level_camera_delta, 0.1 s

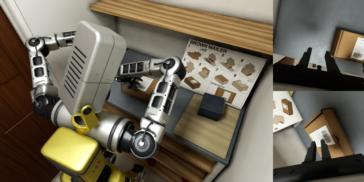R -20 699 726, 49 76 43, -58 65 -48, 15. L -206 642 858, 10 98 18, 87 0 -49, 40. Base. Camera 838, -4 73 68, 100 5 0

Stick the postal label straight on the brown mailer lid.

R505500511504540519500 L500500500500500500500
